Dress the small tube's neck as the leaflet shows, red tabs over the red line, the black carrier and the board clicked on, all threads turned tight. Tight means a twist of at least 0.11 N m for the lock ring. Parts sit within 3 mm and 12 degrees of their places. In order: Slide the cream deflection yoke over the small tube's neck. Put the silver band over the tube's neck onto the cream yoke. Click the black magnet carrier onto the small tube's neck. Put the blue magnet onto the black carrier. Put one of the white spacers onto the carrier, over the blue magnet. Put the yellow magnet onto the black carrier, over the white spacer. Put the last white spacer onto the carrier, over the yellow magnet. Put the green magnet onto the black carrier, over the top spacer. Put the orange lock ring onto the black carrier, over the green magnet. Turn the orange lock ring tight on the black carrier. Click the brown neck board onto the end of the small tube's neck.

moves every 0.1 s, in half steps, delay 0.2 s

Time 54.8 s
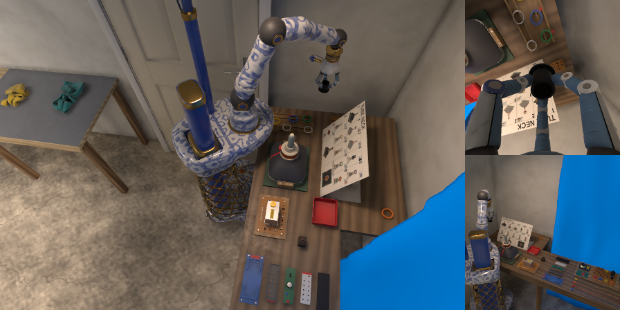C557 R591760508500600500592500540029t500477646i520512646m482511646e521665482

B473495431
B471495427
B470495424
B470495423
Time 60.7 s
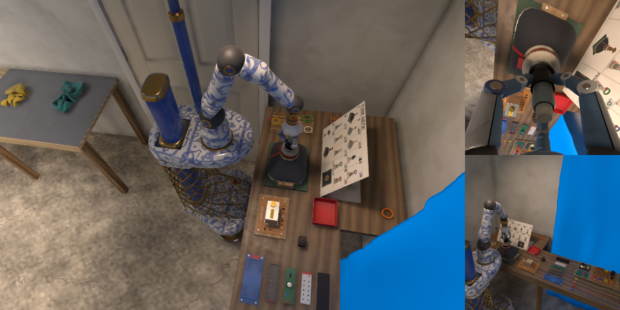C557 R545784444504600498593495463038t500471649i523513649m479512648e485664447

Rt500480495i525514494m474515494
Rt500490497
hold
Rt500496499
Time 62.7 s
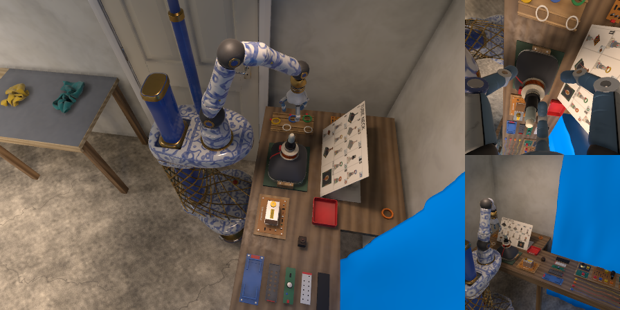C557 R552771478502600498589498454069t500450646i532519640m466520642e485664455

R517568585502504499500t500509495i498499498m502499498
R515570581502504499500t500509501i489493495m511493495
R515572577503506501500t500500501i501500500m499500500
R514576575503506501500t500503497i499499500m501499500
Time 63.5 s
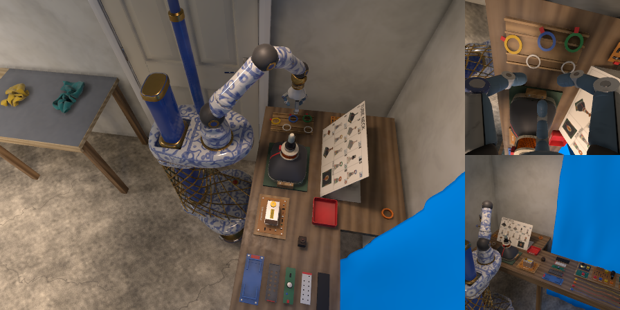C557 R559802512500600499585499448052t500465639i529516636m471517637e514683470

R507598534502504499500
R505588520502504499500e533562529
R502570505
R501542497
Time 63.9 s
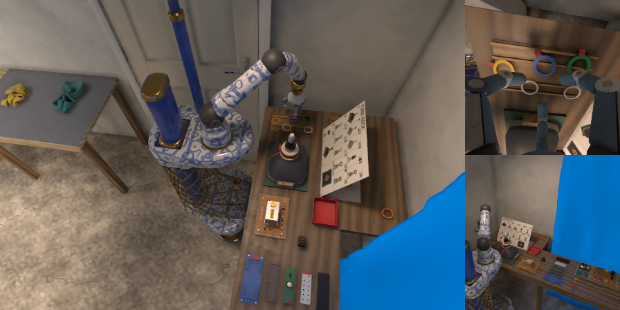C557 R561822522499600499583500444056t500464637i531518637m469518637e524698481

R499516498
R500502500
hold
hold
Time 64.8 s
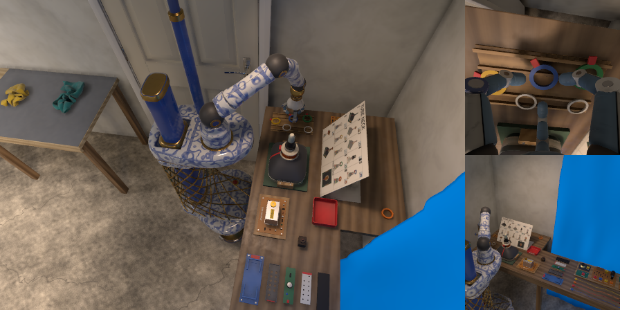C557 R562833522500600500583500444056t500464637i531518637m469518637e528706485

R501528497
R500516500
Rt500502499i498499497m503498497
Rt500506497i496498496m505497496
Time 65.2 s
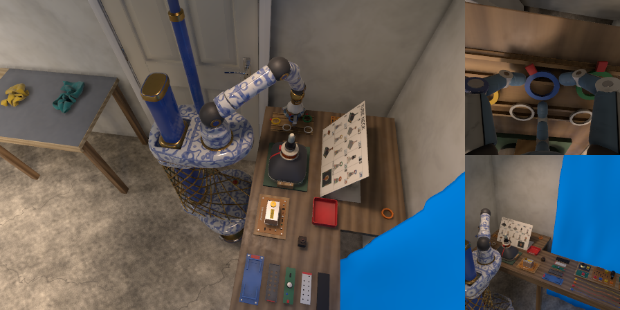C557 R562839522500600500583500444056t500464636i531518637m469518637e530711486

Rt500505497i496498496
Ri496498498m504498498
Rt500499503i498498500m502499500
Rt500501502i496497499m504497499
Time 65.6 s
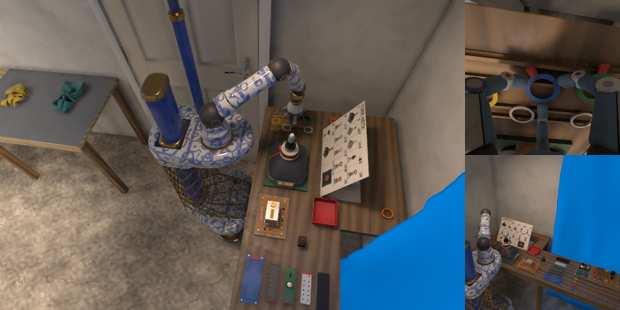C557 R562840522499600500583501444049t500468633i529517634m472516634e530712486

R500498500
R500488500t500503499i495497497m505497497
R500474500
R499466498t500504496i495497497m505498497
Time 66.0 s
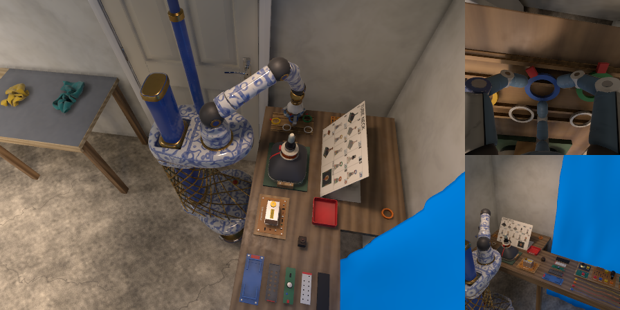C557 R563840522500600500583500444048t500467635i528516634m473515634e530712486

R499466498t500506495m506497497
R500478500i494496498
Rt500506497i493496497m508496497
hold
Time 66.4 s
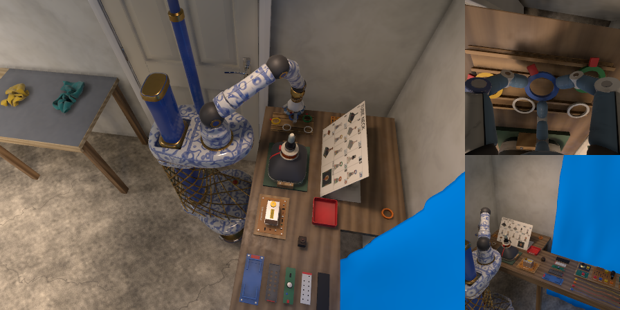C557 R563834522500600500583500444046t500468633i526515633m473515633e528707485

hold
R500470496500492500500
R499440489501484502500i493495497m509496496
R495416476501478502500
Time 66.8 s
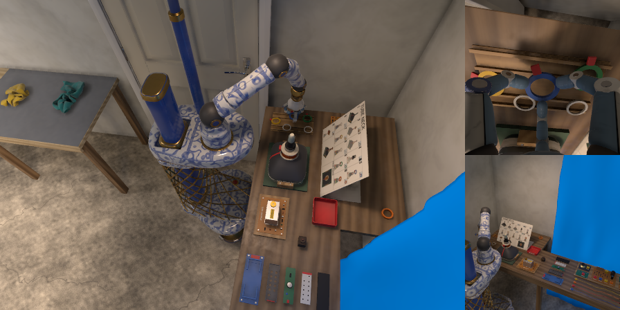C557 R562833522500600500583500444045t500469632i526515633m473515633e528706485

R492406464501474502500e476436438
R489404452501472502500
R489408441502472504500
R486412436502472504500
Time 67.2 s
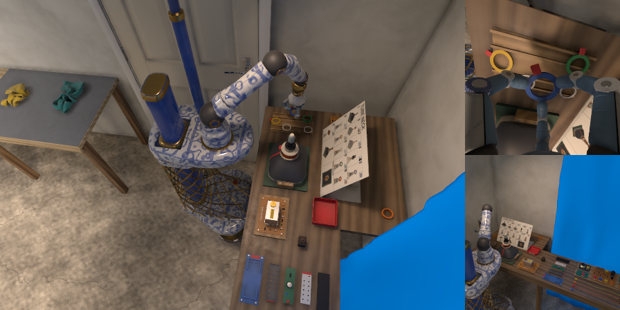C557 R562816517499600501590501457045t500469632i526515633m474515633e524695476

R486418432500472504500
R485420428500472504500
R485422423502472504500
R484426422502474504500
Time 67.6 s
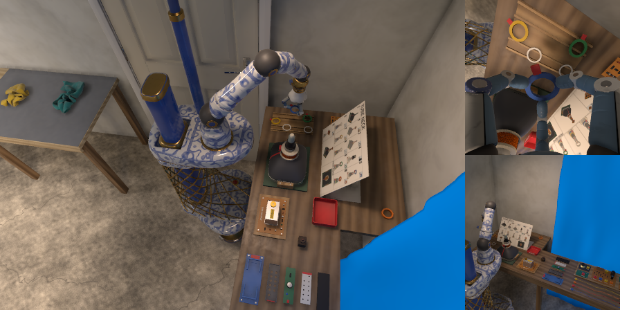C557 R559798504498600501597502477045t500469632i526515633m474515633e515682461

R483426420502474504500
R483428420502474504500
R482430418502474504500
R483432415502472504500
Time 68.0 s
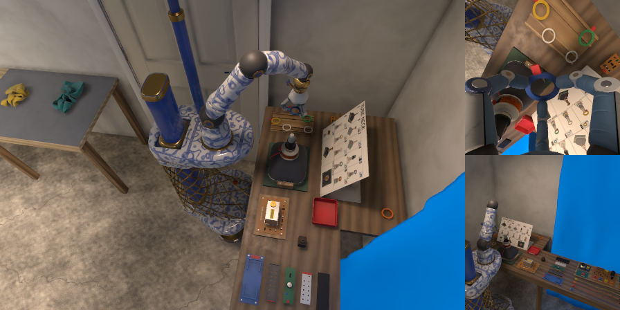C557 R555781487496600502600504497045t500469632i526515633m474515633e501672450

R482436413502470504500
R483440409502468504500
R482448407502466504500
R482466407502460504500
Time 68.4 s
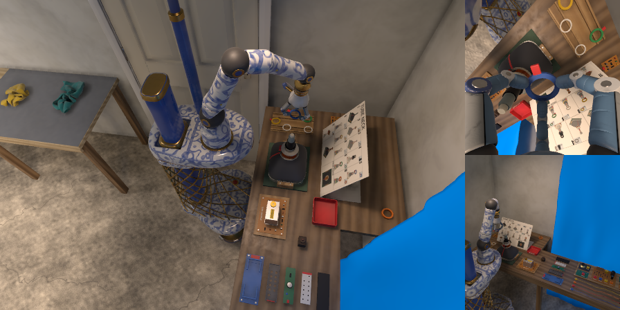C557 R551766470494600503598505518045t500469632i526515633m474515633e486665446

R482488412503456503500
R487524433504460505500e500506467
R492554459503468503500e521514455
R497568479501480502500
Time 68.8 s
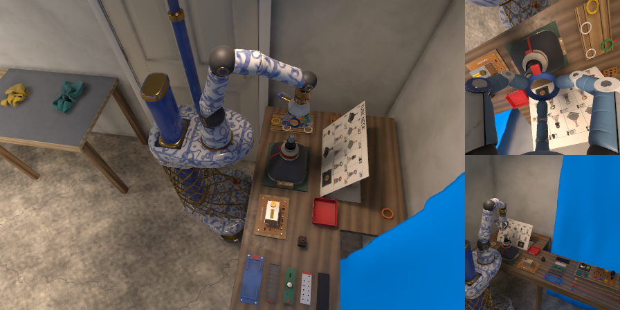C557 R547759450492600503589506546045t500469632i526515633m474515633e478663445

R498568495
R499564503
R499554503
R500530500
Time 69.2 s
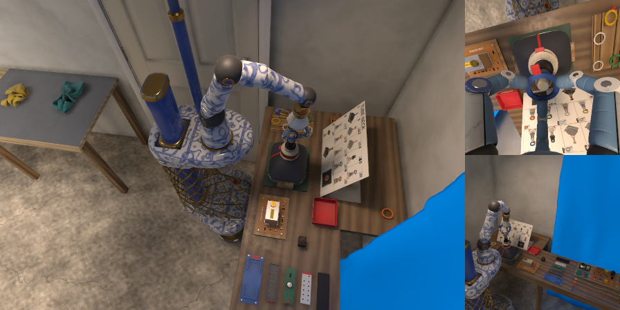C557 R546772444490599504580506559045t500469632i526515633m474515633e484666436

hold
R500500500
R500500500502500499500
hold
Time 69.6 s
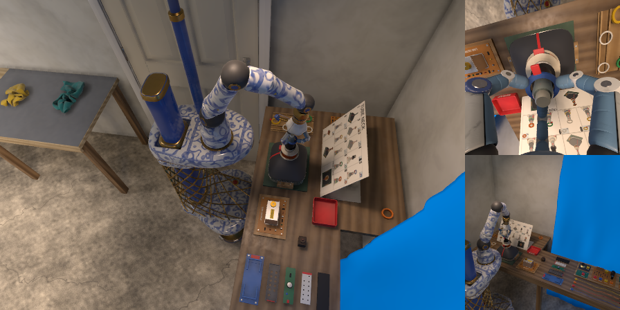C557 R545780444490599503580507559045t500469632i526515633m474515633e488668433

hold
hold
R501502502
R501504502
R500506500
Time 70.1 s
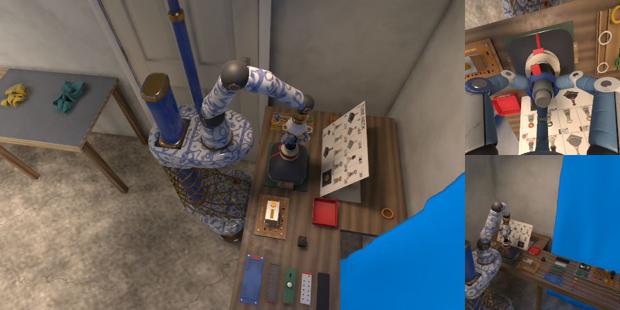C557 R545780444490599504580506559045t500469632i526515633m474515633e488668433

R500504500
R498502501t500505499i493495496m508495495
R496502500
R496504500
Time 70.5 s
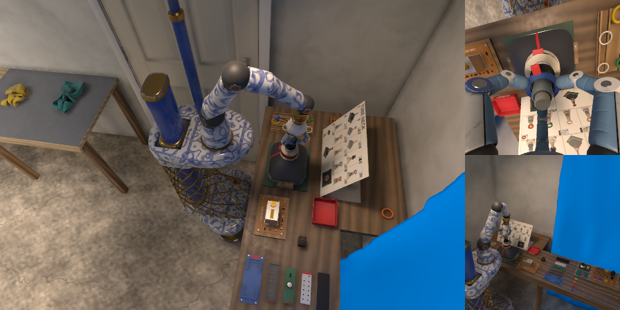C557 R546781445490599504580506559045t500469632i526515633m474515633e489669433

R498504501
R498506501498500496500
R498506501498500495500
R498508501499500494500
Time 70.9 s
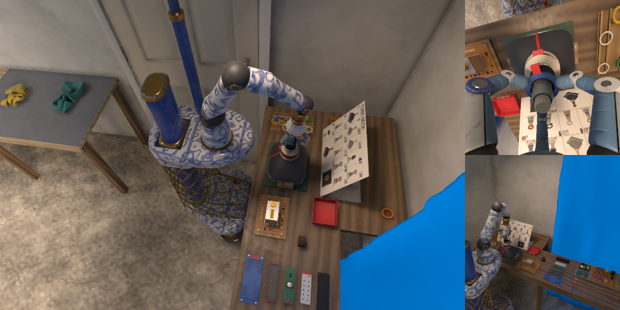C557 R545782445490599504581506559045t500469633i526515633m473514633e488669433

R499510498
R499510498498500496500
R500510500498500496500
R498510501500500496500
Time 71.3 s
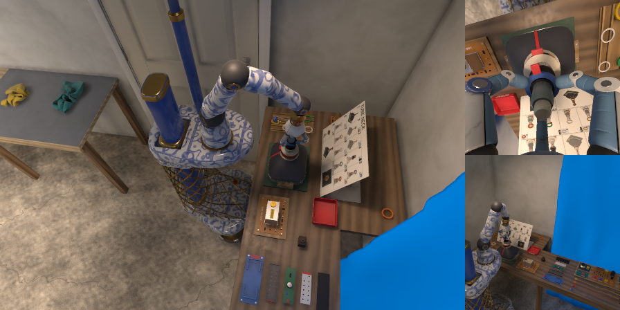C557 R545784445494600503581503559045t500469633i526514633m473514632e488668433

R500510500
R500510500500500496500
R500510500
R500508500498500496500
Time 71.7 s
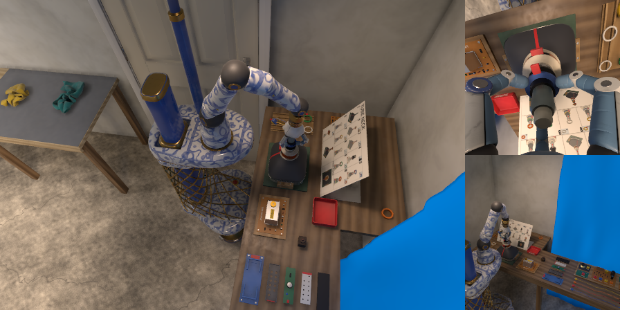C557 R545786445497600503581501559045t500469633i526514633m473514632e488669433

R500510500498500496500
R498510501500500496500
R498510501500500496500
R500510500500500496500
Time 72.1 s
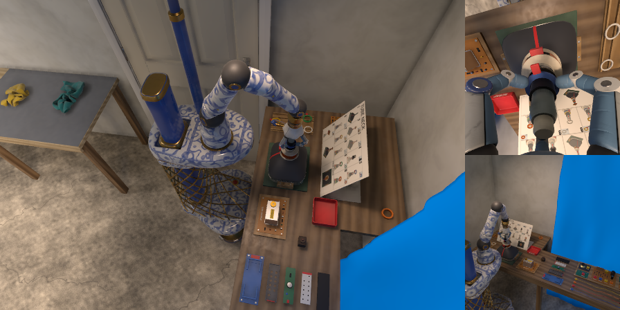C557 R545788445499600502581499559045t500469633i526514633m473514632e489669434

R500510500498500496500t500504498i495497498m506497498
Rt500501499i498499499m502499499
Rt500499501i501500500m499500500
Ri501501500m499501500
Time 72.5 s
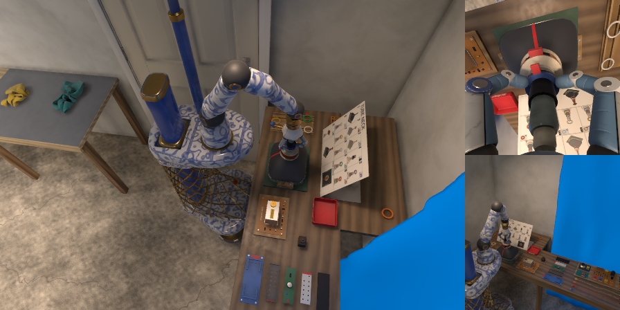C557 R545791445502600502581497559045t500469633i526514633m473514632e489669434

Rt500497503i502501500m498501501
Rt500496505i505503505m496503505
Rt500497503
Ri503502503
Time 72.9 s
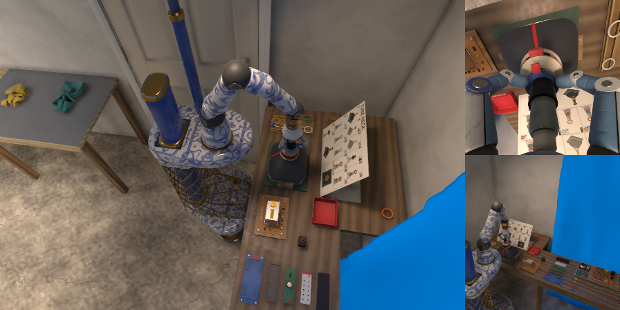C557 R545791445503600501581497559047t500467635i527515633m473515633e489669434

Rm499501501
hold
hold
hold
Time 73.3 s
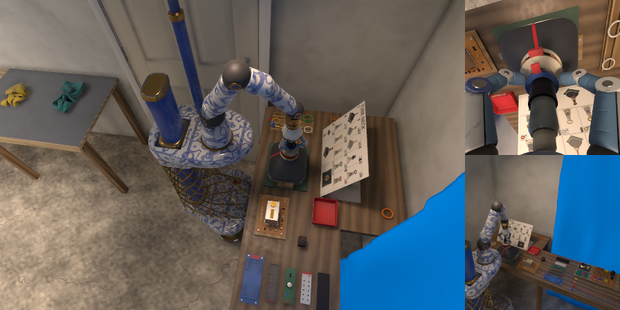C557 R545791445503600501581497559055t500465638i531517637m469517637e489669434

hold
R500476500
R499448498
R497428499
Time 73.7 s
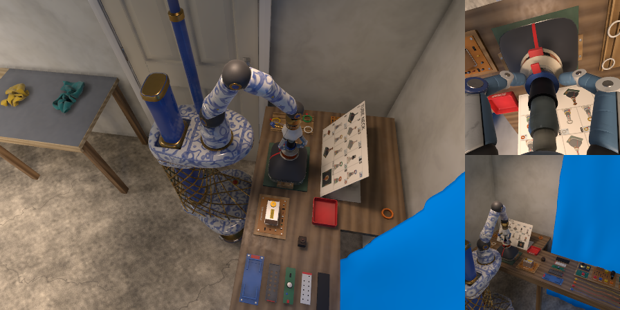C557 R545790445503600501581497559056t500465638i531517637m469518637e489669434

R500420500
R503416501500502500500
R500414504501506502500t500501498i498500498m502499498
R501426517501516502500t500502499i496499499m503499499
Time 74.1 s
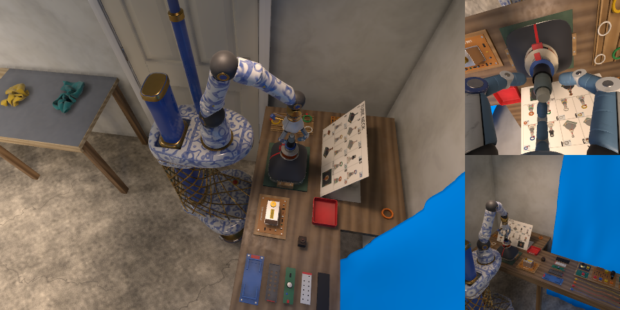C557 R545774445503600501581497559056t500464638i531517637m469518637e479664440

R504448533501524502500t500501498i499500498m502500498
R506486557501530502500t500501500i498499500m502499500
R507522572501532502500t500503499i495497498m505497498
R507550578501530502500t500500501i499499500m500500499
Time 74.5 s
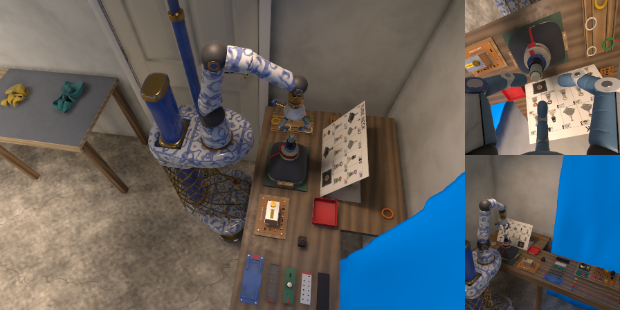C557 R546761450503600501588497547051t500466636i529517635m471517636e472661449

R507564578501526502500t500499499i502501500
R506570576501524502500m497502500
R507572572502522499500e573528486
R507576572502520499500
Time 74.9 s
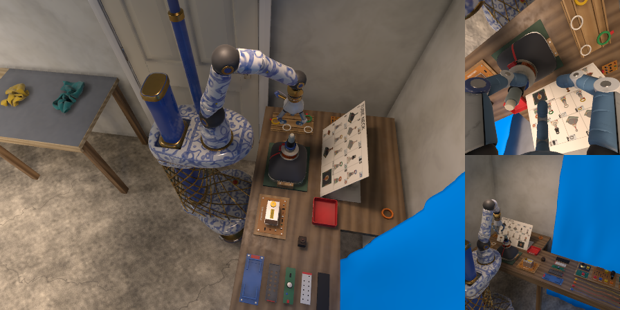C557 R547772467501600501596499528050t500466636i528516635m472516635e480663447

R506578570502518499500
R505578568500520500500
R504578566500520500500
R505578564502520499500
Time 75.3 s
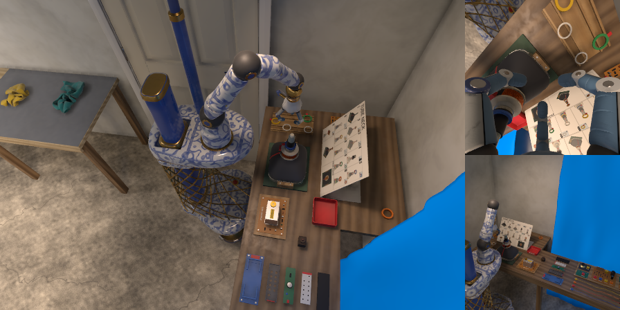C557 R549789482501600501599499513052t500466635i529517635m471517635e497670447

R508580565502520499500
R507582563500520500500
R504584557500520500500
R504588551502520499500
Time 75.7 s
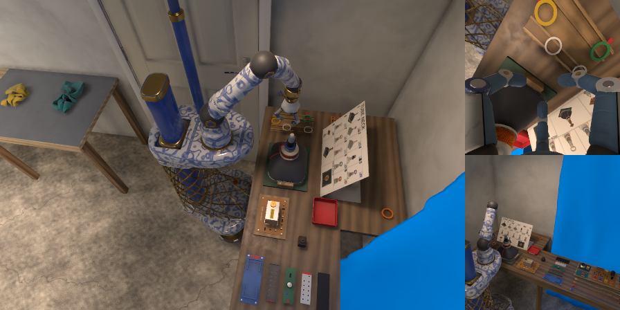C557 R550807496500600500600500498052t500466635i530517635m471517635e513680457

R506586541501518497500e541560556
R503574525499514498500
R501554511
R501528502502502499500
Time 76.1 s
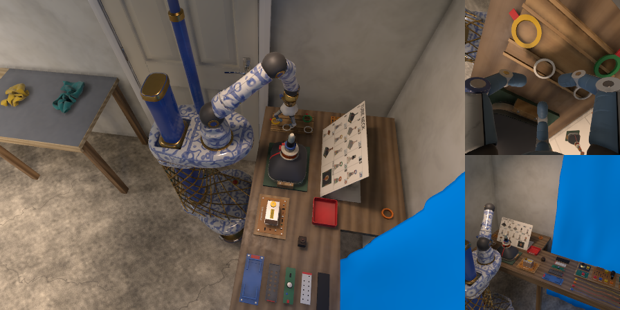C557 R551826506500600500599500484052t500466635i530517635m471517635e524693471

R502508499
hold
hold
hold
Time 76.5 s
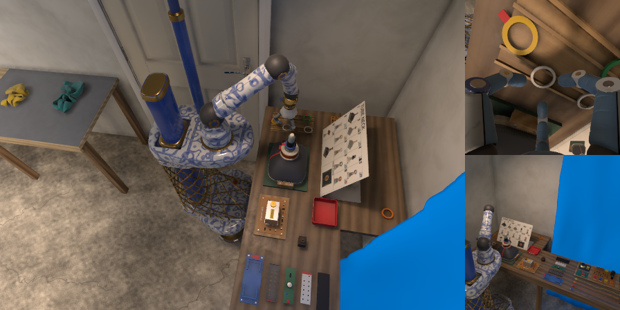C557 R551831507500600500598500483052t500466635i530517635m471517635e527698474

hold
R500512500
R502524499
R503532501
R502534499
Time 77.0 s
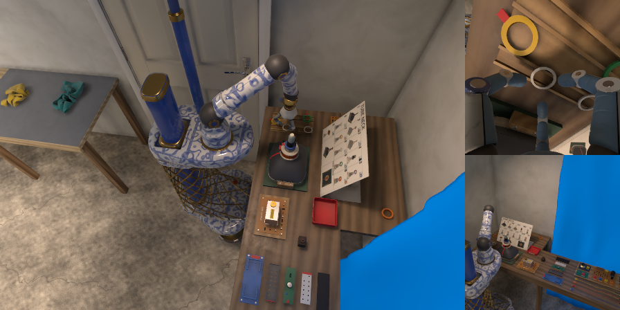C557 R551833507500600500598500483052t500466635i530517635m471517635e527699475

R500532500
R500526500
R500516500
hold
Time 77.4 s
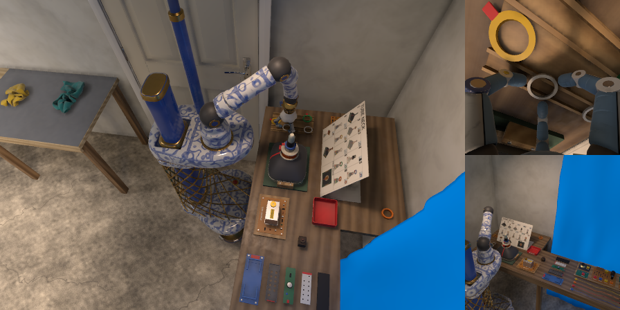C557 R551840507500600500598500483052t500466635i530517635m471517635e529704478

hold
Rt500504498i498498498m502498498
Rt500506498i496497498m504497498
hold
Ri496498499m504498499
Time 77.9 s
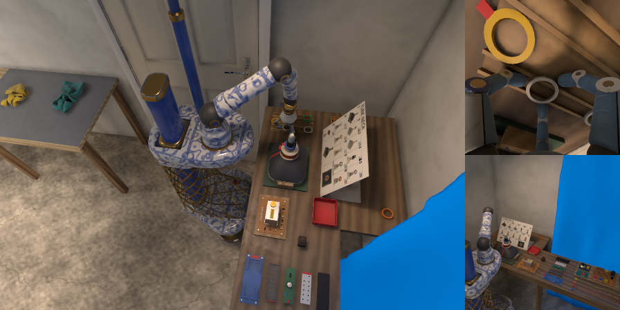C557 R552842507500600500598500483052t500466635i529517635m471517635e530706479

Rt500497501i500500499m501500500
Rt500499500i497499498m503499498
Rt500503499i495497497m506497497
Ri494497497m507496496
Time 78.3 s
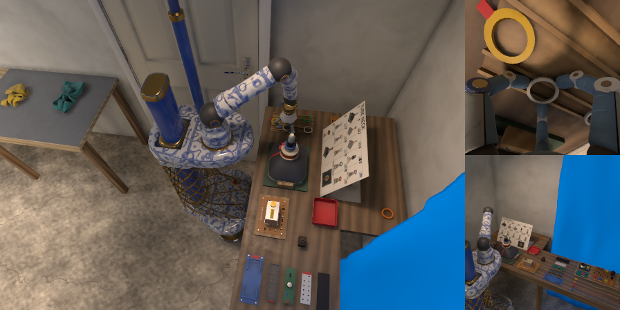C557 R552841507500600500598500483045t500470634i527515633m473515633e530706479

R500496500t500505498i493496497m508496497
R500484500t500505497
R500472500
R499466498
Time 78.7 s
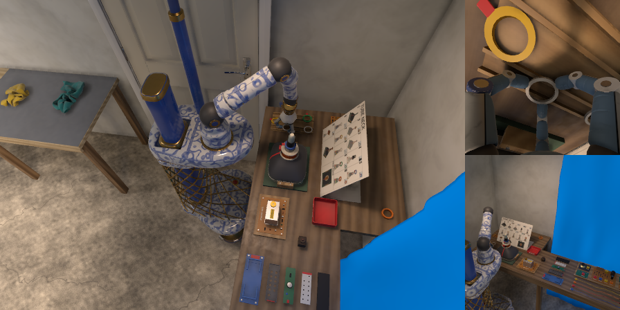C557 R552841507500600500598500483043t500470634i525514632m475514632e530705478

R501468497
R500480500
hold
hold
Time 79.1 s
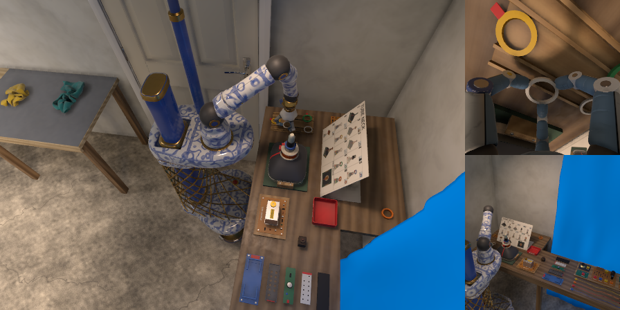C557 R552835507500600500598500483042t500470633i525514632m475514632e528701476

hold
R500470496500496500500
R500438491501492502500
R500416480501488502500
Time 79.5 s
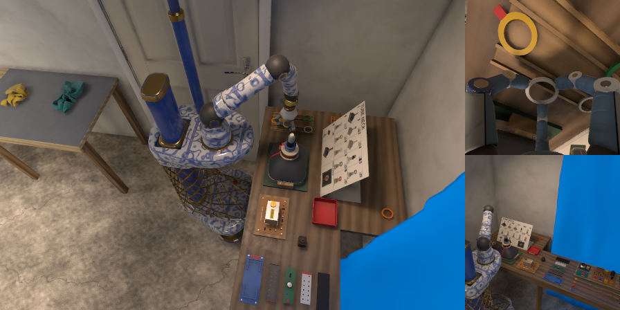C557 R551833507500600500599500483042t500470633i525514632m475514632e527700476

R498404468499484503500
R496400458500482504500e458442427
R495404452500482504500e455448426
R498408442500482504500
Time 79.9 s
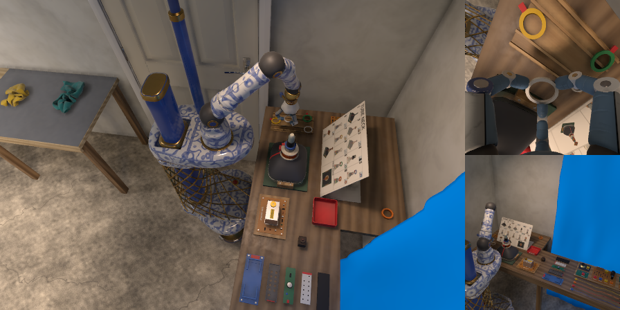C557 R551814502499600500600501493042t500470633i525514632m475514632e521689466

R496412438500484504500
R494414434500484504500
R495416432502484504500
R493418428501484506500
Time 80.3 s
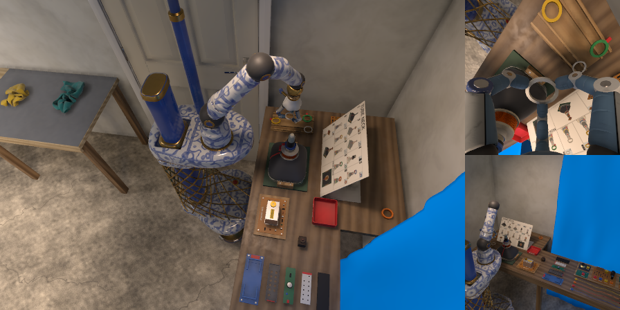C557 R550795490497600500600503505042t500470633i525514632m475514632e509677452

R493420426501484506500
R494424424502482504500
R494424419502482504500
R494428415500480504500
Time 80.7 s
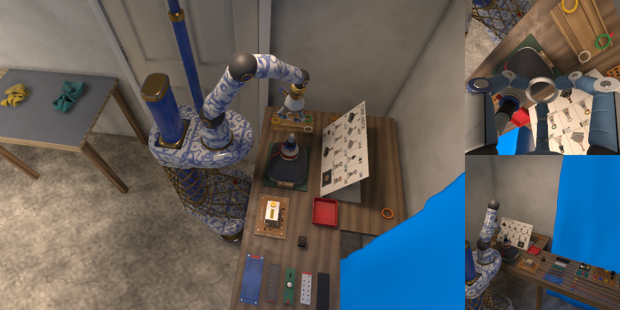C557 R548777474494600501598506518042t500470633i525514632m475514632e494669444

R494436415501478506500
R493456413502476505500
R495480417502474505500
R496520438502476505500e511512462
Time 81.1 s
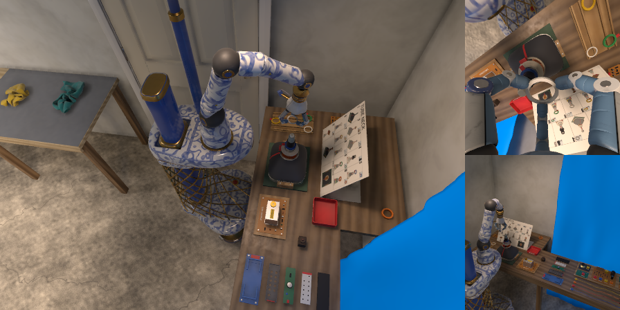C557 R546763457491600502594508533042t500470633i525514632m475514632e481664443

R498556466502480505500
R500572485501488502500
R500570496
R500562500499498498500
